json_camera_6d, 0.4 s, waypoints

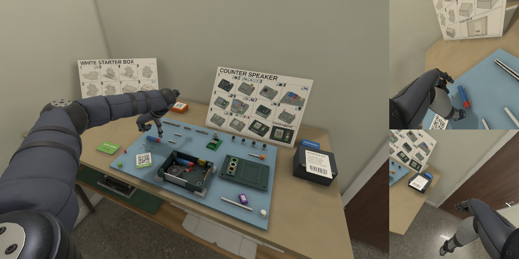R 500 123 249, 0 80 60, 54 -50 67, 96, tips 15 -12 123, 21 106 124, 4 106 125, -13 107 122, -28 104 102. L -190 12 810, 0 80 60, 91 25 -33, 51, tips 15 -2 125, 15 -92 126, 6 -43 74, -10 -40 66, -21 -39 59. Base. Head 33 37. Camera 560, 0 -80 -60
{"right": {"position": [0.500, 0.123, 0.249], "rotation": [-0.839, -0.327, 0.435, 0.544, -0.505, 0.670], "gripper": 0.096, "thumb": [0.015, -0.012, 0.123], "index": [0.021, 0.106, 0.124], "middle": [0.004, 0.106, 0.125], "ring": [-0.013, 0.107, 0.122], "little": [-0.028, 0.104, 0.102]}, "left": {"position": [-0.190, 0.012, 0.810], "rotation": [0.412, -0.543, 0.732, 0.911, 0.248, -0.329], "gripper": 0.051, "thumb": [0.015, -0.002, 0.125], "index": [0.015, -0.092, 0.126], "middle": [0.006, -0.043, 0.074], "ring": [-0.010, -0.040, 0.066], "little": [-0.021, -0.039, 0.059]}, "base": [0.000, 0.000, 0.000], "head": [0.575, 0.645]}

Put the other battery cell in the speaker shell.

{"right": {"position": [0.500, 0.123, 0.249], "rotation": [-0.839, -0.327, 0.435, 0.544, -0.504, 0.671], "gripper": 0.096, "thumb": [0.015, -0.012, 0.123], "index": [0.021, 0.106, 0.124], "middle": [0.004, 0.106, 0.125], "ring": [-0.013, 0.107, 0.122], "little": [-0.028, 0.104, 0.102]}, "left": {"position": [-0.189, 0.034, 0.831], "rotation": [0.405, -0.550, 0.730, 0.914, 0.247, -0.321], "gripper": 0.051, "thumb": [0.015, -0.001, 0.125], "index": [0.015, -0.091, 0.126], "middle": [0.006, -0.043, 0.074], "ring": [-0.010, -0.040, 0.066], "little": [-0.021, -0.039, 0.060]}, "base": [0.000, 0.000, 0.000], "head": [0.573, 0.645]}
